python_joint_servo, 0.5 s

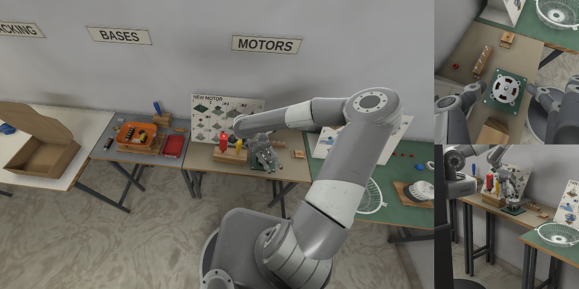R joints 25 62 59 119 115 -99 95, 546 38 139, 25 -53 -81, -91 -42 -1, 82, tips 0 -54 176, 30 123 159, 0 52 178, -30 123 159. Torso joints 853. Base. Camera 9 175 910, 54 14 -83, 26 -97 0
arm.servo_j([0.442, 1.082, 1.033, 2.083, 2.011, -1.730, 1.655])
arm.gripper.move(0.082)
arm.move_thumb(0.000, -0.054, 0.176)
arm.move_index(0.030, 0.123, 0.159)
arm.move_middle(0.000, 0.052, 0.178)
arm.move_ring(-0.030, 0.123, 0.159)
torso.move(0.853)
base.move(0.000, 0.000, 0.000)

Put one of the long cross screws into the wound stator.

arm.servo_j([0.685, 1.206, 1.179, 2.016, 1.924, -1.604, 1.249])
arm.gripper.move(0.037)
arm.move_thumb(0.000, -0.033, 0.157)
arm.move_index(0.030, 0.125, 0.157)
arm.move_middle(0.000, 0.027, 0.160)
arm.move_ring(-0.030, 0.125, 0.156)
